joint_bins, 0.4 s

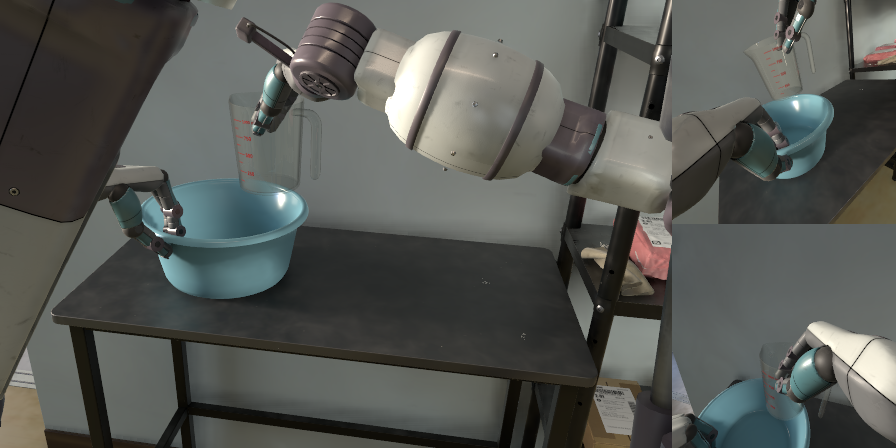R joints 56 1 -73 98 -7 -70 93, 609 375 275, 28 54 -79, 95 -3 32, 0, tips 22 46 153, 29 64 155, 6 67 153. L joints 1 27 30 97 76 -71 -42, 515 503 103, 18 -34 -92, -90 31 -29, 0, tips 21 -45 152, 29 -64 154, 5 -67 154. Torso joints 554. Camera -250 130 502, 90 14 -41, 16 -99 2

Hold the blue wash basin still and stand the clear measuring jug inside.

148 119 109 110 149 153 134 1 128 128 128 128 128 128 128 128 128 128 128 128 128 128 128 128 0 128 128 128 128 128 128 128 128 128 128
